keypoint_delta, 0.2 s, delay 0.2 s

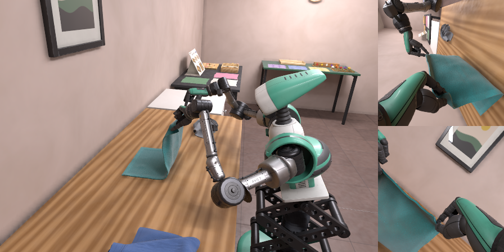R 2 469 1360, -49 87 -1, -87 -49 1, 0, tips 14 38 125, 17 51 126, 7 45 63, -10 43 56, -22 41 51. L -47 482 1121, -71 69 14, -20 -1 -98, 0, tips 14 -36 125, 24 -50 126, 9 -52 127, -10 -43 56, -22 -42 51. Base. Camera 1540, 1 39 92, 100 -3 0

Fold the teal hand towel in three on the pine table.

R519525493519507502518510502t502520493i503480491m500500500r500500500l501499501 L521522495514515497514515497t503478492i497511495m496513493r500500500l500500500 B500500500
